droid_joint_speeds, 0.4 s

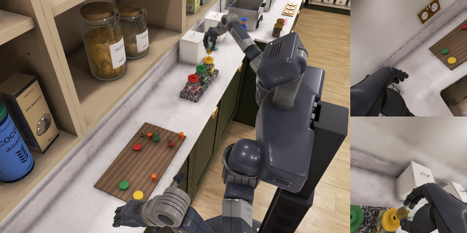R joints 69 85 -50 42 59 -74 -7, 516 -683 207, 0 0 -100, 88 -48 0, 27, tips 14 27 124, 24 68 125, 6 69 125, -10 43 56, -22 42 51. L joints 103 71 -39 110 88 -107 -3, 299 456 259, 0 0 -100, -100 0 0, 96, tips 15 12 123, 21 -106 124, 4 -106 125, -13 -107 122, -28 -104 102. Torso joints 626. Base. Camera 37 760 1047, 32 -66 -68, -90 -44 0

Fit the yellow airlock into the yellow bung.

[0.02, -0.06, -0.01, 0.05, -0.02, 0.03, 0.01, 0.87, 0.000, 0.000, 0.000, 0.000, 0.000, 0.000, 0.000, 0.000, 0.000, 0.000, 0.000, 0.000, 0.000, 0.000, 0.000, 0.00, 0.00, 0.00, 0.00, 0.00, 0.00, 0.00, 0.00, 0.000, 0.000, 0.000, 0.000, 0.000, 0.000, 0.000, 0.000, 0.000, 0.000, 0.000, 0.000, 0.000, 0.000, 0.000, 0.000, 0.000, 0.000, 0.000]
